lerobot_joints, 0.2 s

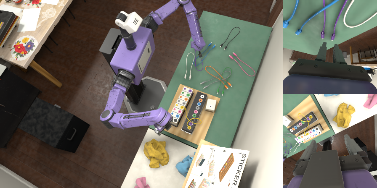R joints 154 66 52 91 -7 -147 101, 442 -420 1209, 0 0 -100, -36 -93 0, 94. L joints 116 56 41 117 47 114 -48, 385 367 880, -23 52 -83, -92 -40 0, 25. Torso joints 749. Base. Camera 634 -662 2490, -28 27 -92, 91 39 -17
{"right_j1.pos": 154.3, "right_j2.pos": 66.3, "right_j3.pos": 51.9, "right_j4.pos": 90.7, "right_j5.pos": -7.5, "right_j6.pos": -146.7, "right_j7.pos": 100.9, "right_grip.pos": 100, "left_j1.pos": 116.0, "left_j2.pos": 56.3, "left_j3.pos": 40.5, "left_j4.pos": 116.9, "left_j5.pos": 46.6, "left_j6.pos": 114.0, "left_j7.pos": -48.0, "left_grip.pos": 26, "t1.pos": 749.1, "forward.pos": 0.0, "left.pos": 0.0, "turn_left.pos": 0.0}

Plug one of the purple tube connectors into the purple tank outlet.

{"right_j1.pos": 154.3, "right_j2.pos": 66.3, "right_j3.pos": 51.9, "right_j4.pos": 90.7, "right_j5.pos": -7.5, "right_j6.pos": -146.7, "right_j7.pos": 100.9, "right_grip.pos": 100, "left_j1.pos": 114.6, "left_j2.pos": 56.2, "left_j3.pos": 40.8, "left_j4.pos": 116.4, "left_j5.pos": 46.3, "left_j6.pos": 112.7, "left_j7.pos": -47.2, "left_grip.pos": 26, "t1.pos": 749.1, "forward.pos": 0.0, "left.pos": 0.0, "turn_left.pos": 0.0}
